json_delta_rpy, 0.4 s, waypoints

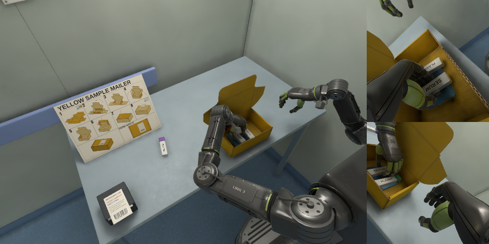R 441 -202 932, 17 7 -98, 92 34 19, 35, tips 15 22 124, 21 71 126, 4 72 126, -12 72 122, -27 74 109. L 507 26 818, -1 -1 -100, 2 100 -1, 35, tips 15 -22 125, 21 -72 126, 4 -72 125, -12 -73 122, -27 -73 109. Base. Camera 38 557 1687, 59 -30 -75, -50 -86 -5

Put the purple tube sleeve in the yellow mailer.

{"right": {"position": {"x": 0.0, "y": -0.1, "z": 0.1}, "thumb": {"thumb_x": -0.1, "thumb_y": 0.1, "thumb_z": 0.0}, "index": {"index_x": 0.0, "index_y": 0.8, "index_z": 0.0}, "middle": {"middle_x": 0.0, "middle_y": -0.5, "middle_z": 0.0}, "little": {"little_x": -0.6, "little_y": 0.0, "little_z": 0.0}}, "left": {"position": {"x": -8.1, "y": 12.1, "z": 90.3}, "rotation": {"roll": 0.0, "pitch": -0.2, "yaw": 4.2}, "grip": 0.61, "thumb": {"thumb_x": 0.0, "thumb_y": 12.0, "thumb_z": 0.0}, "index": {"index_x": 0.0, "index_y": -12.0, "index_z": 0.0}, "middle": {"middle_x": 0.0, "middle_y": -11.7, "middle_z": 0.0}, "ring": {"ring_x": 0.0, "ring_y": -11.0, "ring_z": 0.0}, "little": {"little_x": 0.0, "little_y": -10.4, "little_z": 0.1}}}
